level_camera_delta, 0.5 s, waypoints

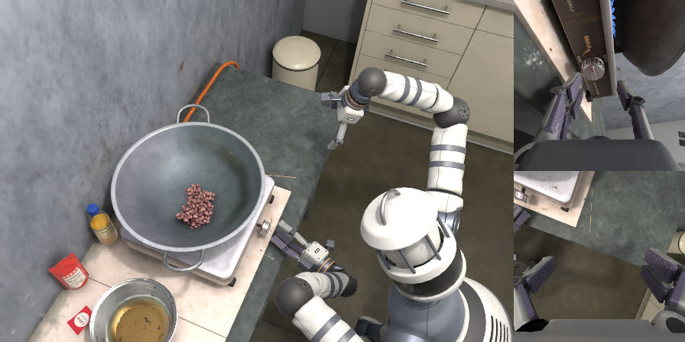R 208 1032 846, -30 94 17, 4 -17 99, 120. L 77 1250 625, -73 -1 68, 13 -98 13, 54. Camera 1304, 0 83 56, 100 0 0

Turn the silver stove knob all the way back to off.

R500500500 L461508513507500496500
